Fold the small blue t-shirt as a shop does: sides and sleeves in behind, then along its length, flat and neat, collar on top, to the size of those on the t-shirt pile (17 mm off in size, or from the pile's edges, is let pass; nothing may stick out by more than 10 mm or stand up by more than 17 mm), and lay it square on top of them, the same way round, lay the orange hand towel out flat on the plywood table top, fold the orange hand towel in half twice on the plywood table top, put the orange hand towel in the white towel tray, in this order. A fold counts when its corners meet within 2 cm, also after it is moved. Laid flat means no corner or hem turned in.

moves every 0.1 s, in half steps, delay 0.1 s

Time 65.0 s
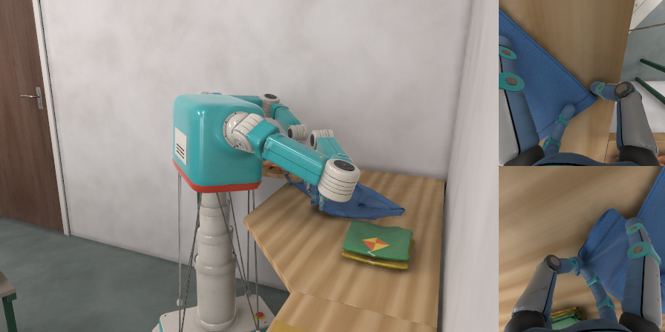C516 R561629580500600500600500493000t500492621i576500622m500505619r424500621e561588508 L551640658501600500405501469034t500524623i596500608m500477622r404500608e523567722

hold
L498504500t500497501m500501502
L500504500t500495499i499500501m500506499r501500501
L502506502t500488495i495500504m500516493r503500503
L504506502t500480490m500527485r505500504
L504502502t500483491i495500504m500523487r505500504
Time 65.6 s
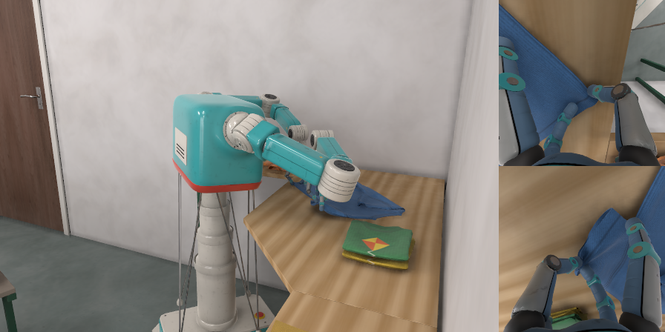C516 R561630580500600500600500493000t500492621i576500622m500505619r424500621e561588508 L551641658500600500405500469009t500513619i593500611m500490617r406500610e523567722

L504498500t500483489i495500504m500523484r505500504
L504496500t500486492i495500504m500518488r505500504
L504498502i494500504r506500504
L504498502t500484490i494500504m500519486r506500504
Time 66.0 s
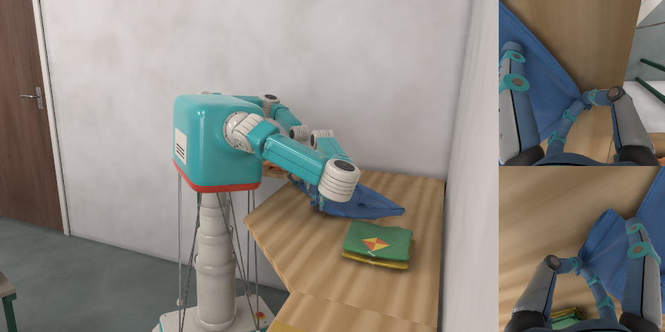C516 R561629580500600500600500493000t500492621i576500622m500505619r424500621e561588508 L552641658500600500405500469000t500509618i588500615m500496615r411500614e523568722

L504498502t500482489i494500504m500521485r506500504
L504496502t500481488i494500503m500522484r506500503
L506498502t500480487i494500503m500523483r506500503
Lt500479486i495500503r506500503
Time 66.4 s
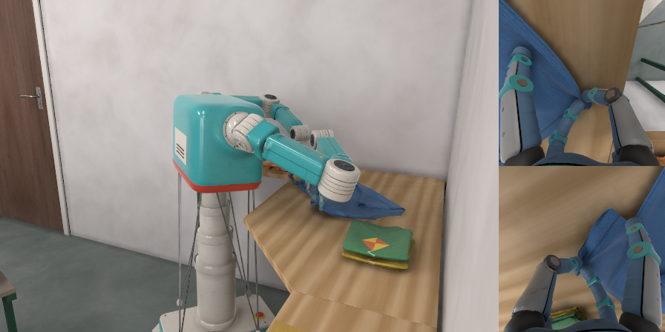C516 R561629580500600500600500493000t500492621i576500622m500505619r424500621e561588508 L553641659500600500405500469000t500509620i582500619m500496617r418500619e523567722

L502500500t500480487i495500503m500522483r505500503
Lt500481487m500521484
Lt500479484i497500501m500525479
Lt500478484m500526478
